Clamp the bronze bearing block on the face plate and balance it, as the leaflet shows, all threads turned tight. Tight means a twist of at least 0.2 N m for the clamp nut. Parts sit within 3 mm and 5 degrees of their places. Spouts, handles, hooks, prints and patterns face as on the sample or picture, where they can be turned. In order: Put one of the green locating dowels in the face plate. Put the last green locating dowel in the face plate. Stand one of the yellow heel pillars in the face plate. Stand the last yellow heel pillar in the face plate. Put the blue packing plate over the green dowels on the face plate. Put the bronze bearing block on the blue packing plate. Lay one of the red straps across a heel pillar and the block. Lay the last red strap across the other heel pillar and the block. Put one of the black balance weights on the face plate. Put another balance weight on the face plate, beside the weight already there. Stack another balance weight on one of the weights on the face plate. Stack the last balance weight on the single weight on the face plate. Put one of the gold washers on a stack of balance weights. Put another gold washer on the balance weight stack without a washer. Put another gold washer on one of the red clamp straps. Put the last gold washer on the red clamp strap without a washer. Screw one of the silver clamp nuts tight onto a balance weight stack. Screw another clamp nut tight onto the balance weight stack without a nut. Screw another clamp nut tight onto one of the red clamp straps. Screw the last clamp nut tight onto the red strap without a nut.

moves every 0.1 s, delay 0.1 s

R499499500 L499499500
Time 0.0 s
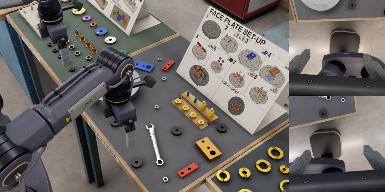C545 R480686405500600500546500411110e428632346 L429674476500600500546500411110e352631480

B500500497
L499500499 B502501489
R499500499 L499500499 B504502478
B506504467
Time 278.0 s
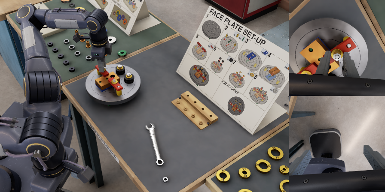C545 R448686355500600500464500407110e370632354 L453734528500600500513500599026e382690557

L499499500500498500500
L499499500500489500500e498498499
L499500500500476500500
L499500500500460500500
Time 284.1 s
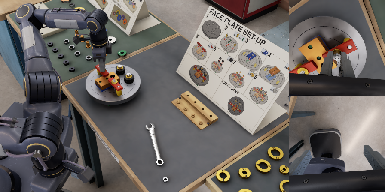C545 R448686355500600500464500407110e370632354 L453734529500600500505500600015e382690557

hold
L499499499500503500511
hold
hold
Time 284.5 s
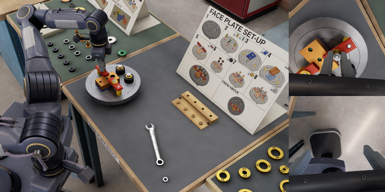C545 R448686355500600500464500407110e370632354 L453734529500600500511500599015e382690557

hold
hold
hold
hold
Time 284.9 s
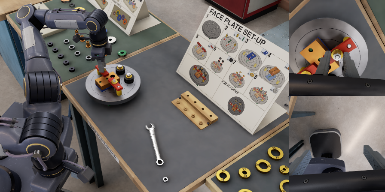C545 R448686355500600500464500407110e370632354 L453734528500600500513500599026e382691557

hold
L499489500
L500477498500499500500
L503468492500495500500e508481497
L506466487500492500500e512475495
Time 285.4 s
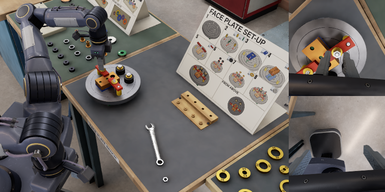C545 R448686355500600500464500407110e370632354 L453728528500600500511500599026e384686556

L505478489e505474492
L501491495e496476489
L499499498499499500503e491479488
L507499485500491500500e503472487
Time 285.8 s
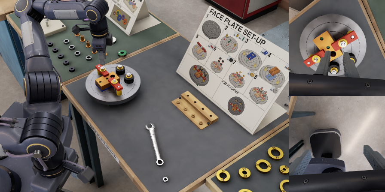C545 R448686354500600500464500407110e370632354 L455721525500600500505500600026e384678553

L517499466500481500500
L524502452500474500500
L526506448500471500500e536449470
L525509448500471499500e537448461
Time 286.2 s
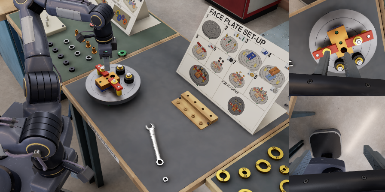C545 R448686355500600500464500407110e370632354 L461721513500600500482500598029e391663546

L526509447500470499500
L526509448499470499500
L527509447499469499500
L526508448499471499500
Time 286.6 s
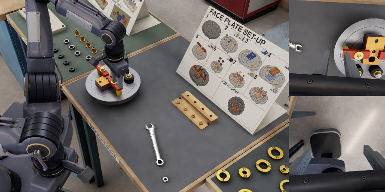C545 R448686354500600500464500407110e370632354 L472725491499600501442499582029e408642526

L525507450500472499500e528471411
L525508450500471499500
L526510448499471500500
L526509448499471499500
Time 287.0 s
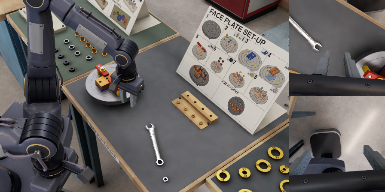C545 R448686354500600500464500407110e370632354 L485729467500600501411499546029e423629482

L526509448499470499500
L526509447499470499500
L527509447499470500500e520519442
L526508449499471500500e518522446
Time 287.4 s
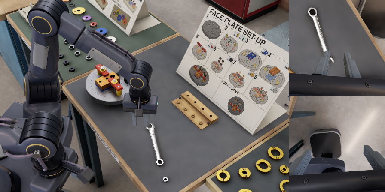C545 R448686354500600500464500407110e370632354 L496734444500600501400500504029e433634457

L526508448499471499500
L525509449499471499500
L525509450499472500500
L522513457499476500500
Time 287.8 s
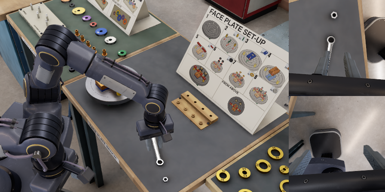C545 R448686354500600500464500407110e370632354 L507738423500600500408500462029e440646437

L516518469500482500500
L509521481500488499500
L504522492499494499500e507515487
L501516498
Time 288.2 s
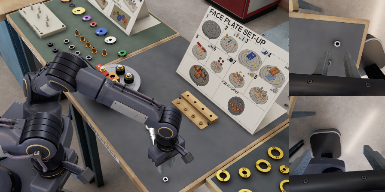C545 R448686354500600500464500407110e370632354 L513744411500600501418500442029e444654430

hold
L499500501
hold
hold
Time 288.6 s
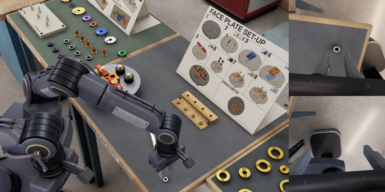C545 R448686354500600500464500407110e369632354 L513749410500600500420500441029e445656428

hold
L500499501
L500499502
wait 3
L499507501
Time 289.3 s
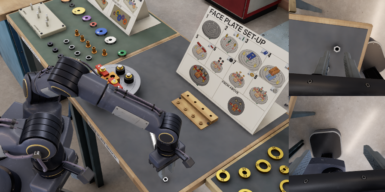C545 R448686354500600500464500407110e370632354 L513749410500600500419500441029e445656428

L499514501500501500500
L499520501500502500500
L499520501500502500500
L499518501
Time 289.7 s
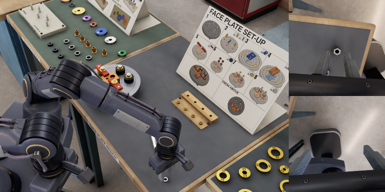C545 R448686354500600500464500407110e370632354 L513755410500600500418500442029e447658427

L499512501
L499506501
hold
hold
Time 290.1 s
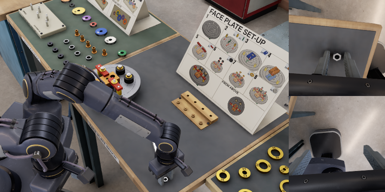C545 R448686354500600500464500407110e370632354 L513760410500600500418500443029e448660426

L499499500500500500471
hold
hold
L500499501
hold
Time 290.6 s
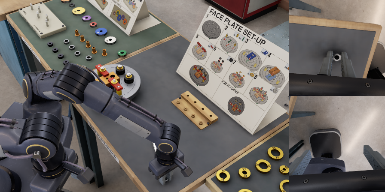C545 R448686354500600500464500407110e370632354 L513760410500600500418500443015e448660426

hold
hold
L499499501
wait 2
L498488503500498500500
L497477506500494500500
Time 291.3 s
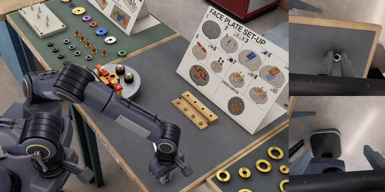C545 R448686354500600500464500407110e370632354 L513758411500600500419500442015e448659427

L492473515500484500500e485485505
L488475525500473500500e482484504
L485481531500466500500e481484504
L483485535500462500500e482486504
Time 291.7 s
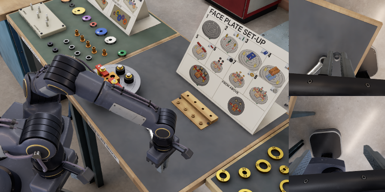C545 R448686354500600500464500407110e370632354 L509748419500600500443500418015e441652429

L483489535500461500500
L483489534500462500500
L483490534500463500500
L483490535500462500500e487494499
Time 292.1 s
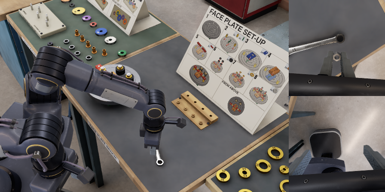C545 R448686354500600500464500407110e370632354 L503744432500600500489500401015e435648431

L484490535500462501500e488497497
L484489534500462501500
L483489535501462500500
L483489535501462500500
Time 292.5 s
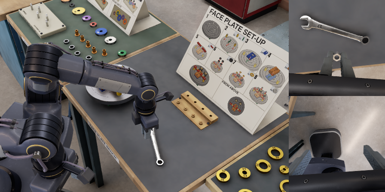C545 R448686354500600500464500407110e370632354 L496739448500600500550500413015e428645431

L483489535500462500500e493500495
L483490534500462500500e495502494
L483490534500462500500e497503494
L483490534500463500500e500505495
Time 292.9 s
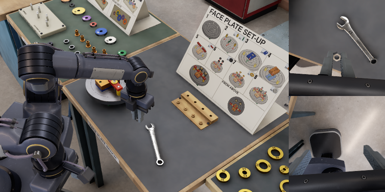C545 R448686354500600500464500407110e370632354 L489736461500600500585500448015e425645430

L484489535500463501500
L484490534501462501500
L483490534501462500500
L483490533500463500500
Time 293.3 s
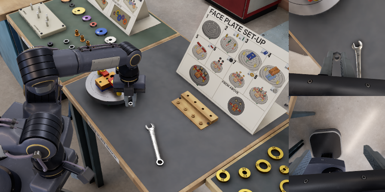C545 R448686354500600500464500407110e370632354 L482731477500600500600500508015e427647428

L483490534500462500500
L483489536500461500500e520509498
L483490534500463500500
L483490534500463501500
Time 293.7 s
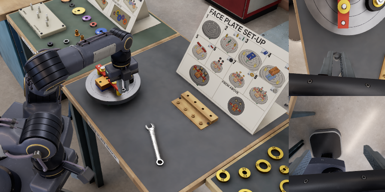C545 R448686354500600500464500407110e370632354 L475726491501600500581500559015e434650428

L483490535500462501500
L484491535501462500500
L485498531501466500500
L487507525500472500500
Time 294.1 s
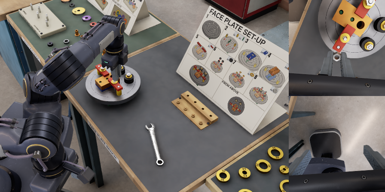C545 R448686354500600500464500407110e370632354 L469723504500600500543500590015e442652431

L491515516500482500500
L495518508500491500500
L498512503
hold
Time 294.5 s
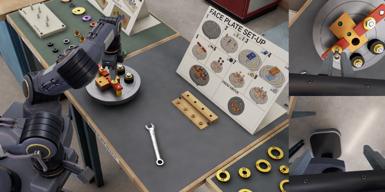C545 R448686354500600500464500407110e370632354 L466730510500600500521500598015e451654435

hold
hold
hold
L500503499
L500507499
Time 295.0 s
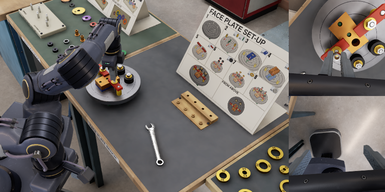C545 R448686354500600500464500407110e370632354 L467730510500600500522500598015e451654435

L499509500
L499508500
hold
hold
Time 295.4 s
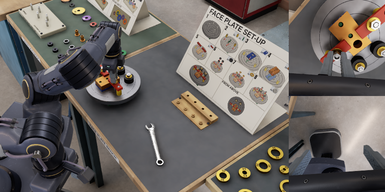C545 R448686354500600500464500407110e370632354 L466733509500600500522500598015e452655435

hold
L500501500500511500500
L500501500500523500500
L500501500500539500500e484482510
L500501500500552500500
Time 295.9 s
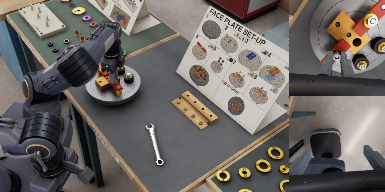C545 R448686354500600500464500407110e370632354 L466733509500600500542500591015e448650438

L500501500500559500500
L500501500500560500500
L500501500500560500500
L500501500499558500500
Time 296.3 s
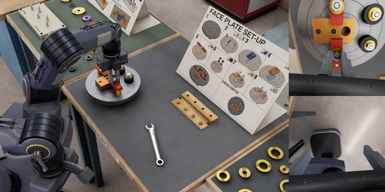C545 R448686354500600500464500407110e370632354 L466733509500600501592500539015e439641444

L500501500499559500500
L500501500500559500500
L500501500500560500500
L500501500499558500500
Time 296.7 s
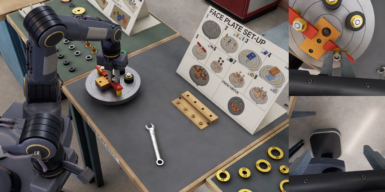C545 R448686354500600500464500407110e370632354 L466733509500600501585500448015e424631460

L500501500499558500500
L500501500500559500500
L500501500500560500500
L500501500500559500500
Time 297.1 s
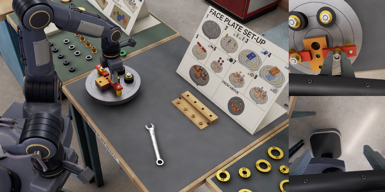C545 R448686354500600500464500407110e370632354 L466733509500600500528500404015e417628470

L500501500500559500500
L500501500500560500500
L500501500500560500500
L500501500500560500500
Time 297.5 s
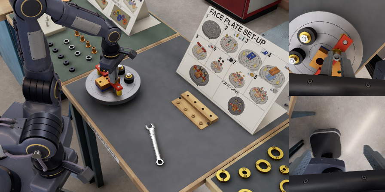C545 R448686354500600500464500407110e370632354 L466734509500600500437500422015e411627483

L500501500500559500500e498500506
L500501500500560500500e501500500
L500501500500560500500e501500500
L500501500500559500500
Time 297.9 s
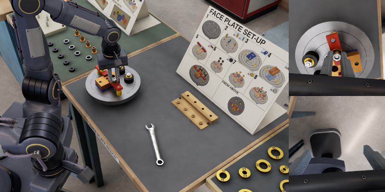C545 R448686354500600500464500407110e370632354 L466734509500600500400500496015e410627484

L500501500500559500500
L500501500500557500500
L500501500500547500500
L500501500500533500500
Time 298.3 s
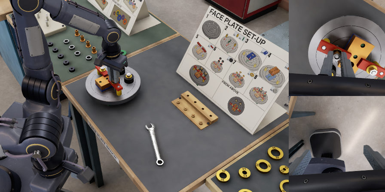C545 R448686354500600500464500407110e370632354 L466734509500600500423500564015e409627487

L500500500500518500500
hold
hold
hold
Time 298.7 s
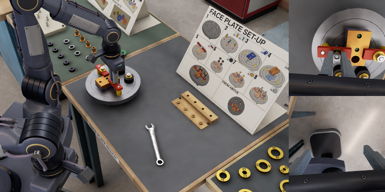C545 R448686354500600500464500407110e370632354 L466734509500600500446500584015e408627488

L500500500500500500511
hold
hold
hold
hold
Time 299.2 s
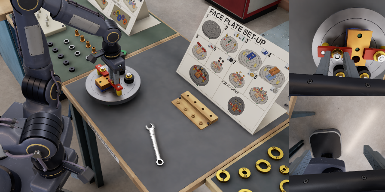C545 R448686354500600500464500407110e370632354 L467734509500600500446500584026e409627489

hold
L499500500500494500500
L499500500500484500500
L499500501500470499500
L499499501500455499500
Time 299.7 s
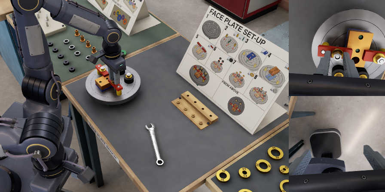C545 R448686354500600500464500407110e370632354 L467734509500600500438500578026e409627488

L499499500500445500500e505499489
L499499500500442500500
L499500500500442500500
L499500500500442500500
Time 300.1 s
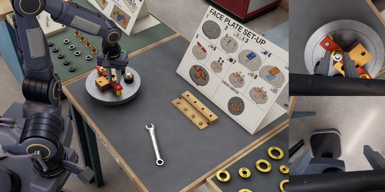C545 R448686354500600500464500407110e370632354 L467734509500600500400500506026e412627481

L499500500500441500500e512501478
L499499500500441500500
L499499500500442500500
L499499501500442500500
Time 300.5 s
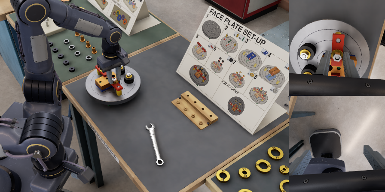C545 R448686354500600500464500407110e370632354 L467734509500600500422500437026e416627473

L499500501500443500500
L499500500500443499500
L499499500500442499500
L499499500499441500500
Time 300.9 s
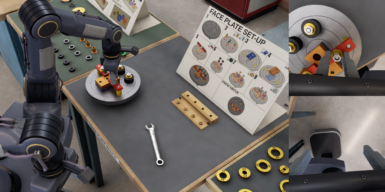C545 R448686354500600500464500407110e370632354 L467734509500600501507501400026e428633456

L499499501499443500500
L499500501500442500500
L499500500500443500500e529526471
L499500500500442500500
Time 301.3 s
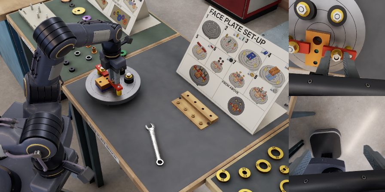C545 R448686354500600500464500407110e370632354 L467734509500600500579500439026e440642444

L499499500500450500500
L499499501500462499500
L499500501500476499474
L499500501500490500500
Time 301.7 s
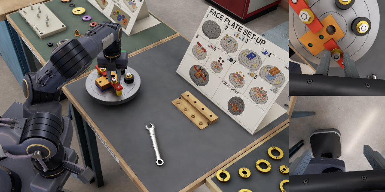C545 R448686354500600500464500407110e370632354 L467734509500600500600500500026e448650438

hold
L499499500500500500500
hold
hold
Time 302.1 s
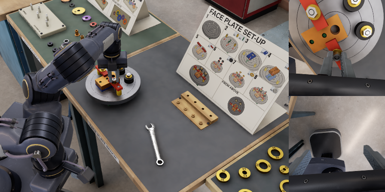C545 R448686354500600500464500407110e370632354 L466734510500600500600500505015e448651438

L500500500500506499500
L500500500500516499500e494493504
L500500500500531500500
L500500500500546500500
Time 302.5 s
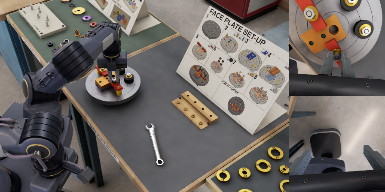C545 R448686354500600500464500407110e370632354 L466734510500600500600500490015e445648439

L500500500499555500500
L500500500499560500500e471473526
L500500500500559500500
L500500500500559500500
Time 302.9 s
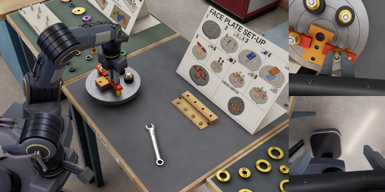C545 R448686354500600500464500407110e370632354 L466734509500600501564500423015e434637449

L500500500499560500500
L500500500499559500500
L500500500500560500500
L500500500500560500500
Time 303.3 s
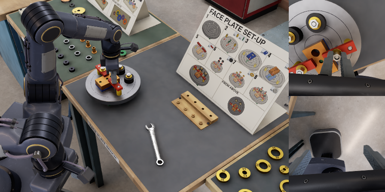C545 R448686354500600500464500407110e370632354 L466734509500600500485500401015e422630464

L500500500500560500500
L500500500500560500500
L500500500500560500500
L500500500500559500500
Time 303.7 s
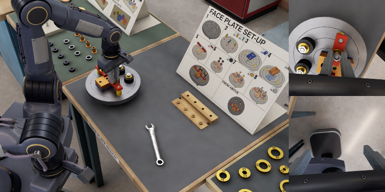C545 R448686354500600500464500407110e370632354 L466734509500600500416500446015e414627477

L500500500500560500500
L500500500500560500500
L500500500500559500500
L500500500500558500500
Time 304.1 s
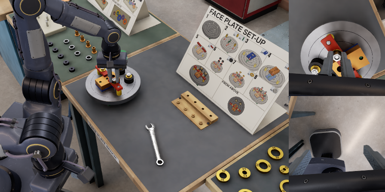C545 R448686354500600500464500407110e370632354 L466734509500600500404500528015e410627485

L500500500500551500500
L500500500500541500500
L500500500500525500500
L500499500500511500500
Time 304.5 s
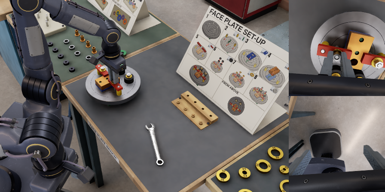C545 R448686354500600500464500407110e370632354 L466734509500600500441500581015e409627488

hold
hold
L500499500500500500511
hold
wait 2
